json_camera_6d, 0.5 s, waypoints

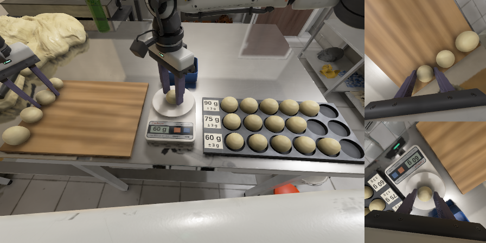R -31 -87 488, 0 56 83, -66 -62 42, 56. L -485 -84 526, 0 56 83, -55 69 -47, 58. Base. Head -4 56. Camera 420, 0 -56 -83
{"right": {"position": [-0.031, -0.087, 0.488], "rotation": [-0.748, 0.551, -0.369, -0.663, -0.620, 0.420], "gripper": 0.056}, "left": {"position": [-0.485, -0.084, 0.526], "rotation": [0.835, 0.457, -0.307, -0.550, 0.690, -0.470], "gripper": 0.058}, "base": [0.000, 0.000, 0.000], "head": [-0.069, 0.977]}

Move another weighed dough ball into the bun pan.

{"right": {"position": [-0.031, -0.087, 0.487], "rotation": [-0.748, 0.551, -0.370, -0.663, -0.620, 0.418], "gripper": 0.053}, "left": {"position": [-0.485, -0.085, 0.526], "rotation": [0.835, 0.457, -0.307, -0.551, 0.690, -0.470], "gripper": 0.050}, "base": [0.000, 0.000, 0.000], "head": [-0.069, 0.976]}
